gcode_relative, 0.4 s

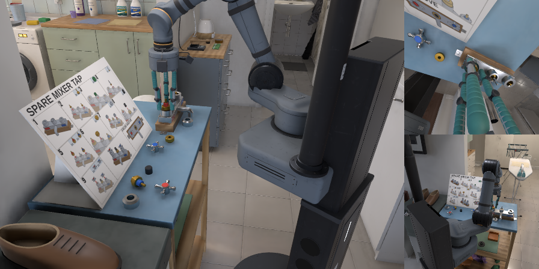R 507 120 93, 0 0 -100, 97 23 0, 37. Base. Camera -286 796 563, 58 -64 -50, -73 -68 2

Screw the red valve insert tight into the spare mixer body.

G91 G1 X0.3 Y0.2 Z0.1 A0.0 B0.0 C-7.7 S19.9
